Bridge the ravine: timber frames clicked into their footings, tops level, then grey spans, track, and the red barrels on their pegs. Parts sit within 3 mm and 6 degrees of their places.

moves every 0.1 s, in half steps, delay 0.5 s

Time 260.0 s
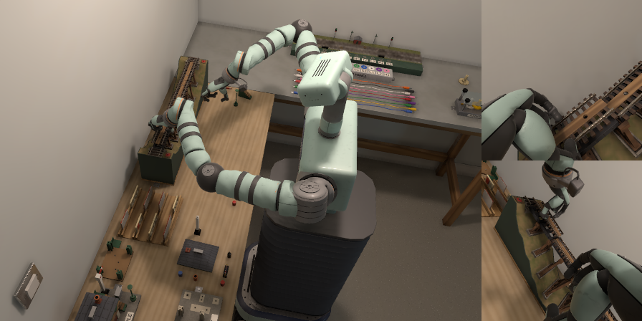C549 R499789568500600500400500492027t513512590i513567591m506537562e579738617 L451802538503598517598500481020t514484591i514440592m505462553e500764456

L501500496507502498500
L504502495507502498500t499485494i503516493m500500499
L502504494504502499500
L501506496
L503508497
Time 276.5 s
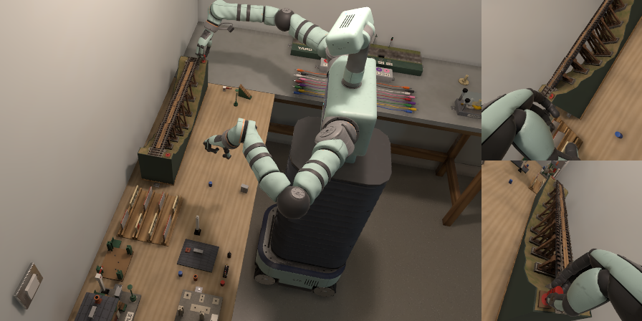C549 R485799652500600500435500424007t513530604i517549605m503550605e570754661 L503789501500600500590500456027t513488591i513433591m505464562e557747424

R503510503t500507498
R502508501t500508498
R503506499m501497499
R504502499
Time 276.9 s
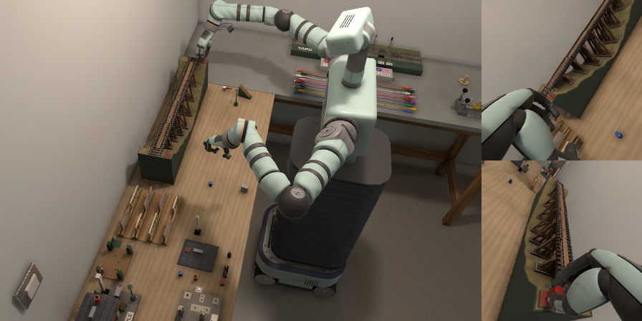C549 R484800652500600500435500424007t513530604i518549605m503549605e569754661 L503789501500600500590500456027t513488591i513433591m505464562e557747424

hold
R502498501t500506499i500497499m500498499
Rt500505499
Rt500504499i500498499
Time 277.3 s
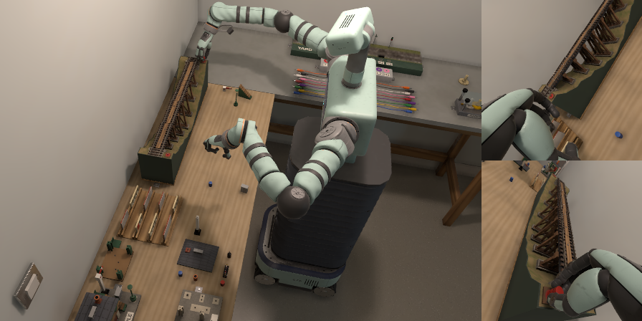C549 R484802653500600500435500424006t513530604i517549605m503549605e569755661 L503789501500600500590500456027t513488591i513433591m505464562e557747424

Li500500502m500500501
Lt501504506i500495508m499499510
Ri500498500 Lt502511512i502486513m498491527
Lt502518512i503483510m498467539
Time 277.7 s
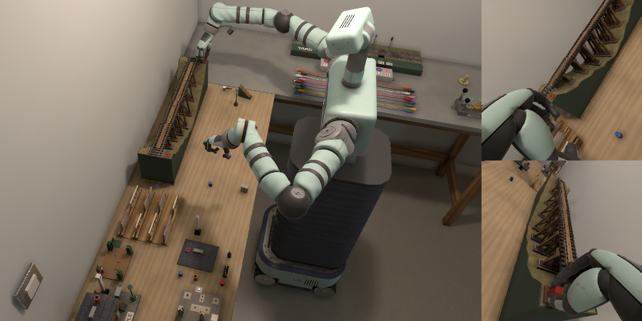C549 R484803653500600500435500424007t513530604i518549605m503549605e569756661 L503789501500600500590500456027t513488591i513433591m505464562e557747424

Lt499518506i504487504m499450531
Lt499511501i503494501m500462515
Lt498506499i502496500m501478502
Lm500489500
Lm500493500
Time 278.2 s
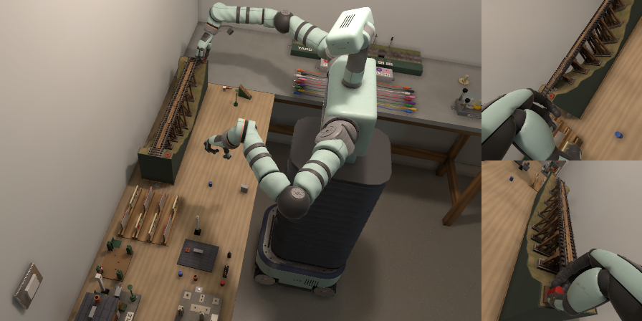C549 R484803653500600500435500424007t513530604i518549605m503549605e569756661 L503789501500600500590500456035t514492597i513426600m505463574e557747424

Rt500503499m500499499 L501498498t499493501i500503501m500504500
R503496499t500501500i500499500m500499500 L487502489t500487502i500508501m500511500
Rt500499500i500501500m500501500 L469508479t500485501i500512501m500511500
R503494499t500499500i500502500m500501500 L450516460t500488500m500512500
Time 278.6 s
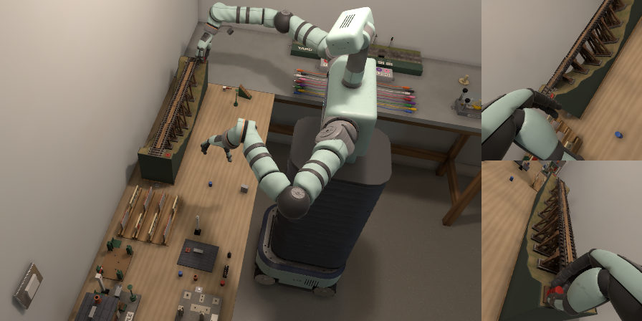C549 R484803653500600500435500424007t513530604i518549605m503549605e569756661 L503789501500600500590500456081t514509604i517412604m504417605e557747424

Rt500498500i500502500m500502500 L436524438t500490500m500512500
R503492499t500497500i500503500m500503500 L433534418t500489500i500505499m500512500
R505486497t500494500i500506500m500506500 L438540403t500494500i500508499m500505500
R513472494500504500500t500490500i500511500m500510500 L454544393t500496500i500509500m500505500
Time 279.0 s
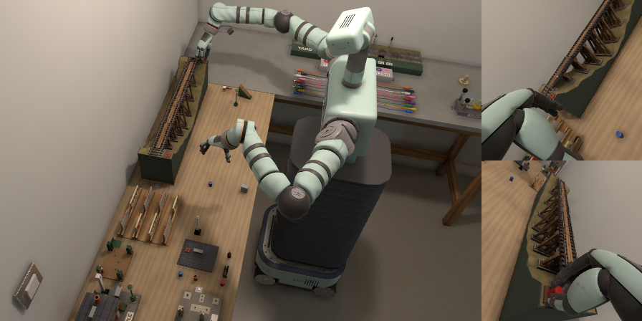C549 R484803653500600500435500424008t513529604i518549606m503550605e569756661 L501789500500600500590500456075t513504604i517416606m504417605e558747424

R523460489500510500500t500491500m500509500 L469546386t500497500i500504500m500504500
R539456479500518500500 L489546384i500505500
R553458469500526500500 L506546384t500497499m500502499
R566464461500534500500 L523546383t501488498i500509499m500504499
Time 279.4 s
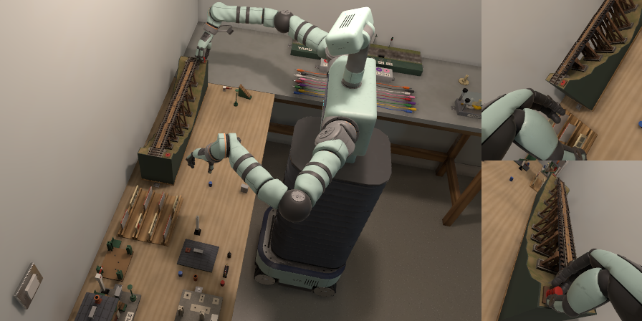C549 R484802653500600500435500424012t512527605i518551606m503552605e569755661 L488795488500600500590500456048t513490605i517426606m504432606e559750422

R574470457498538499500 L534546387t500499500i500501500m499500500
R574476456498536499500 L544544395m500499500
R569480458498534499500 L552542402498498499500
R566486461498534499500 L556538411t500503500m500499500
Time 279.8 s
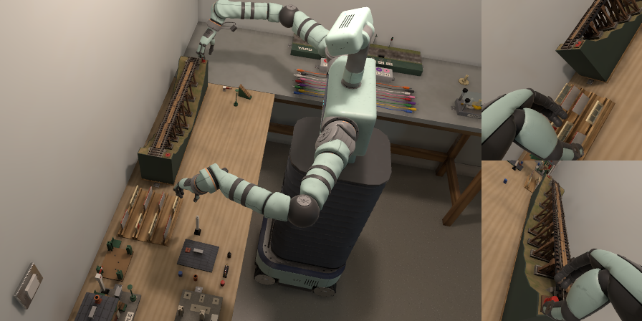C549 R488795650500600500429500429032t512518605i518562606m503562605e576751666 L480806463500600501590500456037t513485605i517434606m504437606e566750419

R563490464498532499500 L559536419
R560494466498532499500 L564536424t500501500
R558494465498530499500 L564536431e535508491
R553498469499526497500 L562536441e541528486
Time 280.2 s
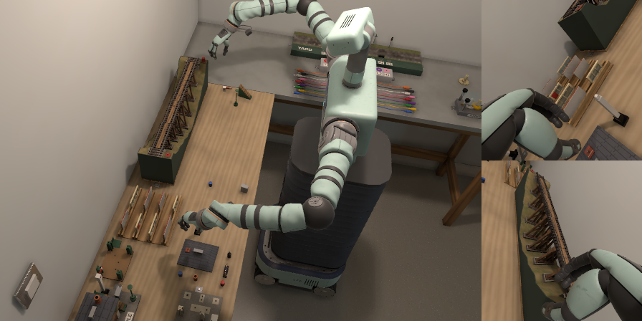C549 R503789641499600501413500450033t512517605i518562606m503563605e593741674 L487817439500600501590500456030t513481604i517438605m503438605e574747416

R543504474501522498500 L557534450e541534486
R529510482500516500500 L541530465500500500500e533536490
R518510491498510499500 L525522483e522534493
R510508497 L512512496e510520497
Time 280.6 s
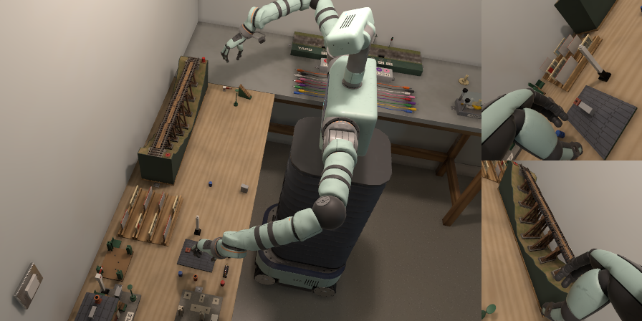C549 R517787633499600500404499474033t512517605i518562606m503563605e603735676 L499826420500600500590500457034t513484604i517437606m503437605e581744414

R504500501 Le503506499
hold
L502494501
hold
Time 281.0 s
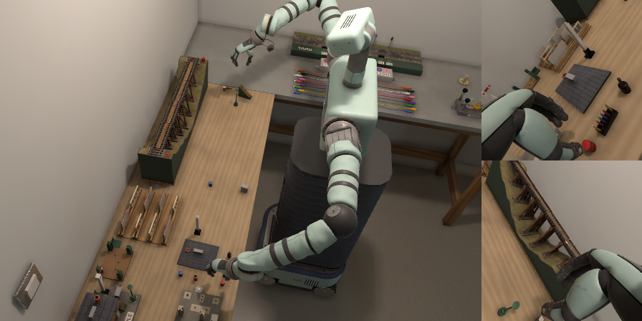C549 R526788627499600501400499490033t512517605i518562606m503563605e607734676 L510833409500600500590501457034t513484605i517437606m503437605e589751412

hold
hold
R501500503
hold
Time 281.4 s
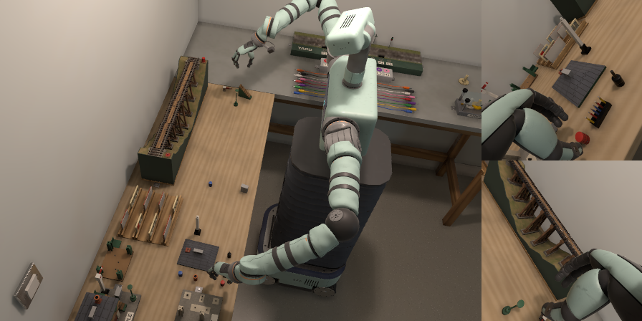C549 R527789626500600500400500492033t512517605i518562606m503563605e607734676 L511835408500600500590500457034t513484605i517437606m503437605e591753411

hold
hold
L504506501t500494500i500506500m500505500
L506516502t500489500i500512500m500511500
L503522503t500488500i500512500m500512500e507532498
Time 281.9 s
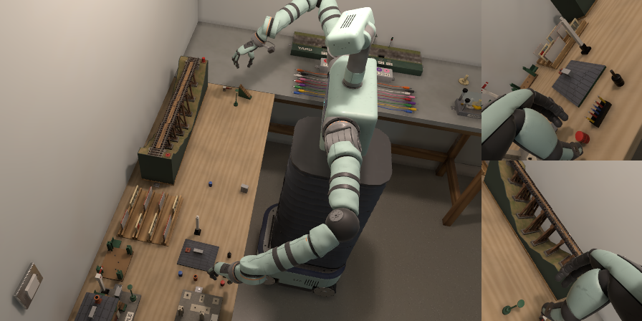C549 R527789626500600500400500492033t512517605i518562606m503563605e607734676 L511835408500600500590500457034t513484605i517437606m503437605e591753411

L503524503t500497499i500503499m500501500e511544499
L502520501t500493498i500506498m500502499e508536501
L502512501t500497500i500502500m500503500e504522501
Lt500498500i500503500m500502500e502512501
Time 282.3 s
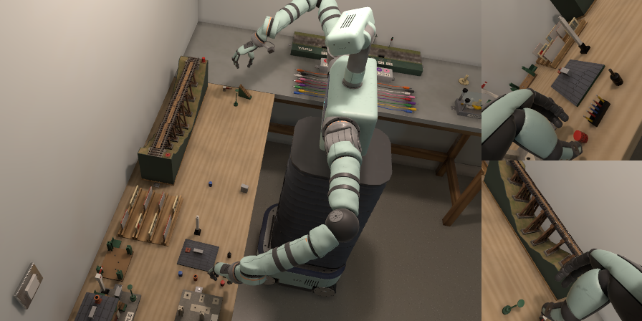C549 R527789626500600500400500492033t512517605i518562606m503563605e607734676 L511837408500600500590500457029t513481605i517440606m503440605e591754411

Lt500494498i500505498m500503499
Lt501490496i500507497m500503498
hold
Li500505499m501505499
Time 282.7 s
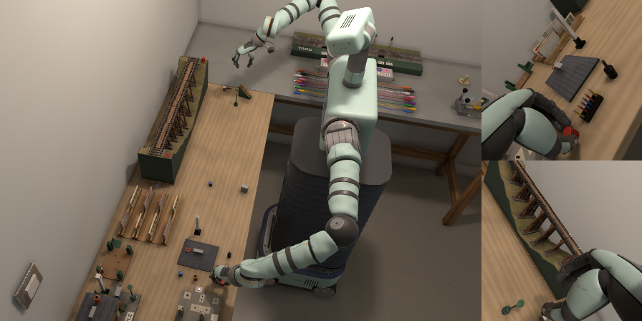C549 R527789626500600500400500492033t512517605i518562606m503563605e607734676 L512842408500600500590500457011t513472604i517450605m503447605e593761411

Lt500493498m501505498
hold
Lt500492498m500506498
hold
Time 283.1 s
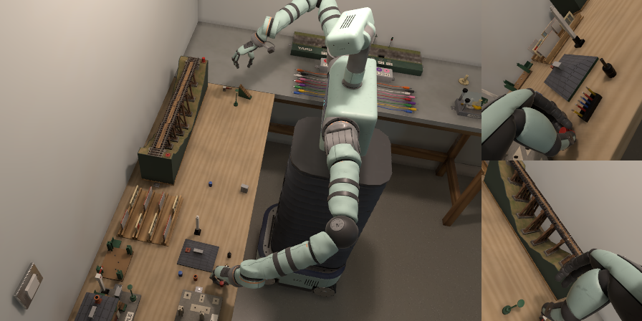C549 R527789626500600500400500492033t512517605i518562606m503563605e607734676 L512843408500600500590500457005t513468603i517454604m503449605e593763411

Lt500491497
L501494503
L496480505
L488462511
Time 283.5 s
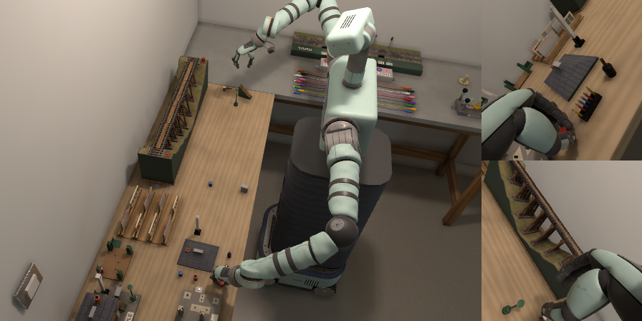C549 R527789626500600500400500492033t512517605i518562606m503563605e607734676 L512843408500600500590500457004t513469603i518455604m504449605e593763411

L468448527t500492498m501507498e482474502
L447438543t500493498e467472504
L429436560
L419440570498500499500t500494498i500502500m500505498
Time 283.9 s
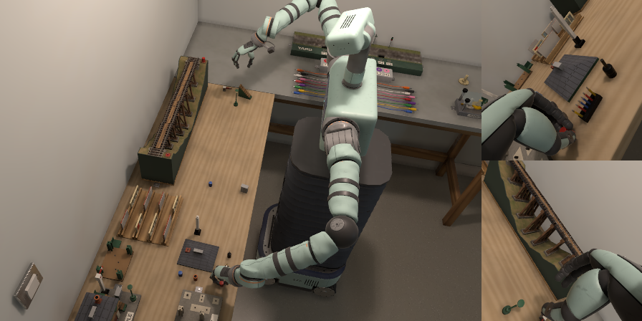C549 R527789626500600500400500492033t512517605i518562606m503563605e607734676 L511842408500600500590500457004t513468603i518455604m503449605e593763411

L415446577t499496499i500500501m500504498
L415450581t499498499i500499500
R504496501 L418452586499500502500t499499500i500499500m500503498
L419454589t499500500i500498501
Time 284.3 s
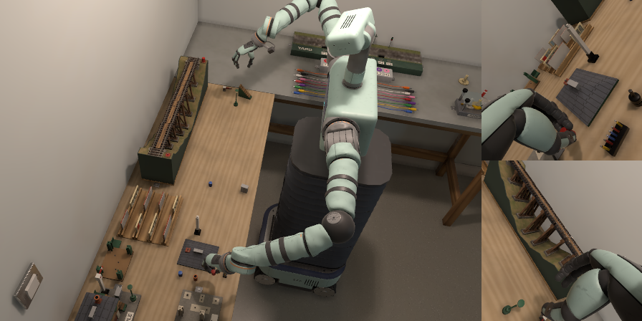C549 R527789626500600500400500492033t512517605i518562606m503563605e607734676 L502831415500600500590500457004t513469604i518455604m504449606e589757412

L422456594i500498501m500502499
L424458599499500502500i499500500
L430458601t499499500
L437460605499500504500
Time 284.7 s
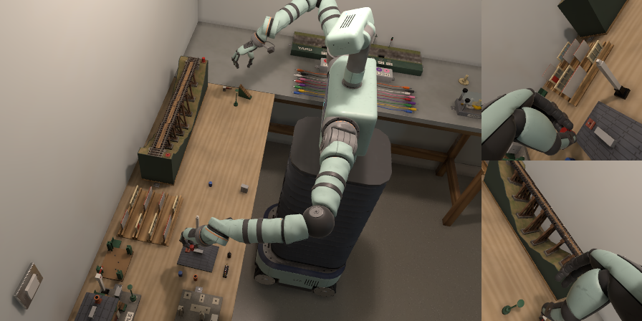C549 R527789627500600500400500492033t512517605i518562606m503563605e607734676 L483821432501600499590499457005t513470604i518454605m504449606e575756415

L444462610t500499500m500501500
L451462612499500502500i501499500
L463464616497500501500t500499499
L476466621
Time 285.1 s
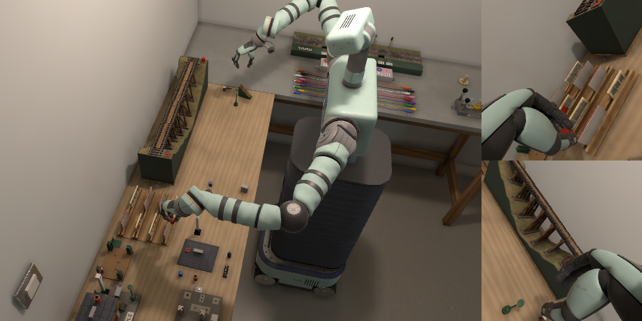C549 R527789627500600500400500492033t512517605i518562606m503563605e607734676 L466812453501600498590498457007t513471604i517453605m503450605e559763423

L492470622499500502500
L508474619497500501500t500497499i500502499m500502499
L525480606t500496499
L535488584499500502500t500493498i499504499m500503499
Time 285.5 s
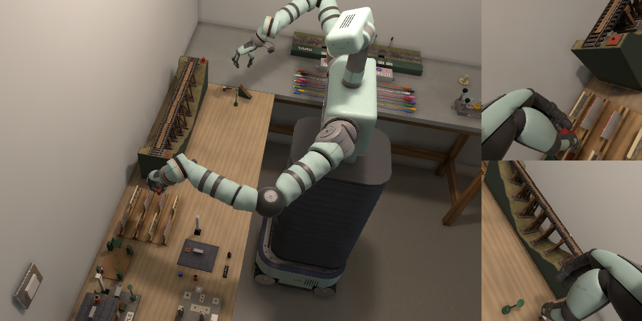C549 R527789627500600500400500492033t512517605i518562606m503563605e607734676 L454805477500600497590499457008t513472605i518453605m503449605e543765436

L533498553t500492498i499504499m500504499
L525506527t500491497i499505498m500505498
L513504511
L506500502t500494498i500503499
